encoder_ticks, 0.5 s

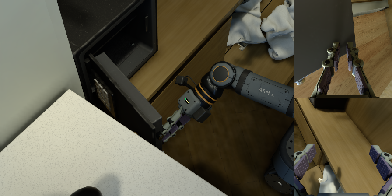R joints -2 45 87 110 -51 80, 560 -303 737, 64 68 -37, 77 -52 36, 106. L joints -3 24 85 -27 -65 -14, 472 523 587, 31 71 -63, -31 -55 -78, 14. Torso joints 554. Camera 162 944 1502, 38 -44 -82, -79 -61 -4
2030,2556,3038,3300,1471,2959,106,2013,2319,3011,1746,1309,1890,14,554

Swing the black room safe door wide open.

2030,2555,3037,3299,1470,2959,106,1949,2165,3129,1619,1316,1812,67,554
